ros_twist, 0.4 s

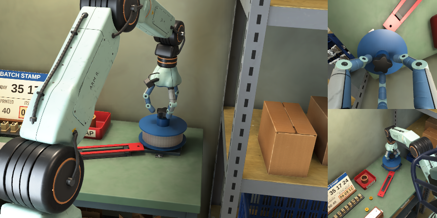R 519 -262 126, 0 0 -100, 94 35 0, 55, tips 0 -35 146, 31 18 146, -30 18 146. Base. Camera -643 -159 659, 91 -8 -41, -6 -100 5

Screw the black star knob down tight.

twist: {linear: {x: 0.000, y: 0.000, z: 0.000}, angular: {x: 0.00, y: 0.00, z: 1.25}}
gripper: {position: 0.055}
thumb: {thumb_x: 0.000, thumb_y: 0.000, thumb_z: 0.000}
index: {index_x: 0.000, index_y: 0.000, index_z: 0.000}
middle: {middle_x: 0.000, middle_y: 0.000, middle_z: 0.000}
cmd_vel: {linear: {x: 0.000, y: 0.000}, angular: {z: 0.000}}
